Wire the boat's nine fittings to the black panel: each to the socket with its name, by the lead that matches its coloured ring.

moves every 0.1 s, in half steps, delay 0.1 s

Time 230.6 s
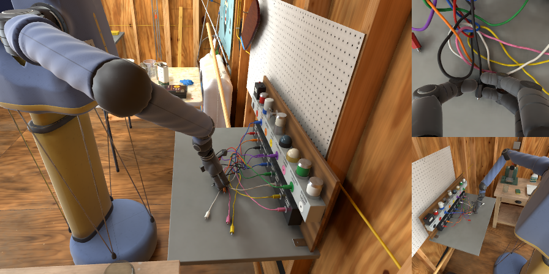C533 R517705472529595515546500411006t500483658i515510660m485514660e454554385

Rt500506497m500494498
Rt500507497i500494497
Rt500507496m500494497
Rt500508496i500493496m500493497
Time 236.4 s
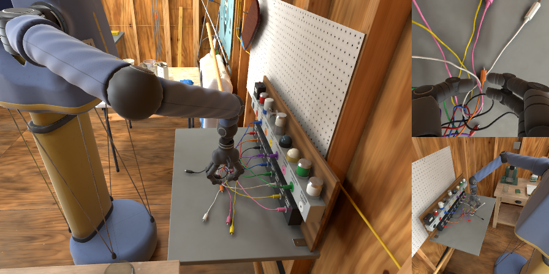C533 R521694463500600500401500489021t500477659i515521660m485521660e459559391

R493510494500502500500
R491522488500504500500
R491532488500504500500
R492532490500504498500
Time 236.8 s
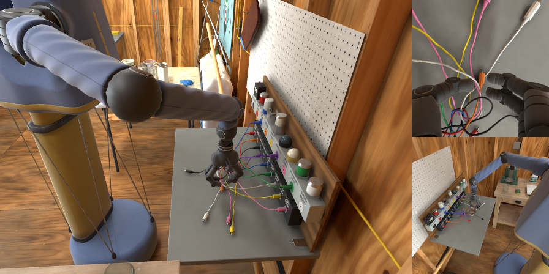C533 R520697462500600500400500491021t500477659i515521660m485521660e458561390

R494532499
R496528507
R497522512500500500500e508514510
R497516512
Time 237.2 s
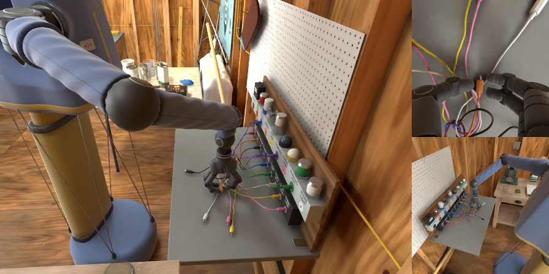C533 R519704461500600500400500493021t500477659i515521660m485521660e457566390

R498508510
hold
hold
hold
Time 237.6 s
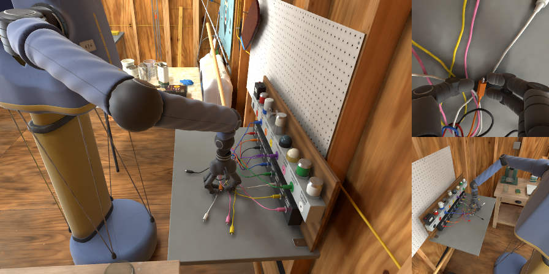C533 R519707462500600500400500493021t500477659i515521660m485521660e458567391

Rt500501499
Rt500506499i500496499m500496500
R497498505t500506500i500495500
R496496509i500495500m500495500
